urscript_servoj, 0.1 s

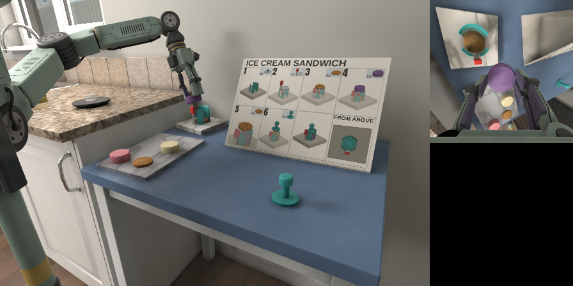R joints -13 112 87 73 51 89 -28, 701 -326 157, -21 -29 -93, -54 -76 36, 53. Torso joints 566. Base. Camera -221 -557 338, 92 16 -37, 15 -99 -5
servoj([-0.2335, 1.9579, 1.5266, 1.2817, 0.8823, 1.5512, -0.4907])
rq_move(143)
set_torso([0.566])
set_base([0.000, 0.000, 0.0000])

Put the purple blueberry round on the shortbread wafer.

servoj([-0.1566, 1.8800, 1.5274, 1.0245, 0.8705, 1.6141, -0.3382])
rq_move(154)
